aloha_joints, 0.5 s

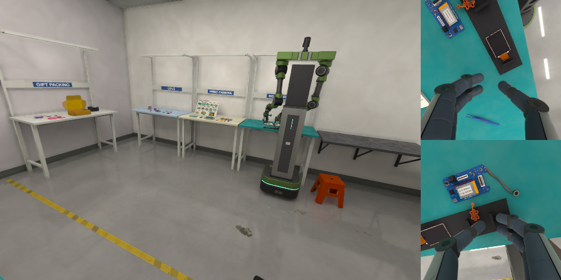R joints -68 -3 76 18 -36 153, 213 158 825, 0 0 -100, -10 -99 0, 19, tips 0 -18 146, 12 17 147, -12 17 147. L joints 18 -19 98 -29 -107 -47, 247 328 865, 0 0 -100, -89 46 0, 25, tips 0 21 145, 12 -21 147, -12 -21 147. Torso joints 818. Base. Camera -2362 140 1369, 89 34 -31, 38 -92 5
[0.313, -0.331, 1.704, -0.499, -1.872, -0.818, 0.20, 0.000, 0.021, 0.145, 0.012, -0.021, 0.147, -0.012, -0.021, 0.147, -1.183, -0.057, 1.335, 0.316, -0.624, 2.664, 0.15, 0.000, -0.018, 0.146, 0.012, 0.017, 0.147, -0.012, 0.017, 0.147, 0.818, 0.000, 0.000, 0.000]

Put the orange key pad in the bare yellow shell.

[0.313, -0.331, 1.704, -0.499, -1.872, -0.818, 0.20, 0.000, 0.021, 0.146, 0.012, -0.022, 0.147, -0.012, -0.022, 0.147, -1.157, -0.004, 1.313, 0.343, -0.667, 2.605, 0.00, 0.000, -0.005, 0.141, 0.012, 0.007, 0.144, -0.012, 0.007, 0.144, 0.818, 0.000, 0.000, 0.000]
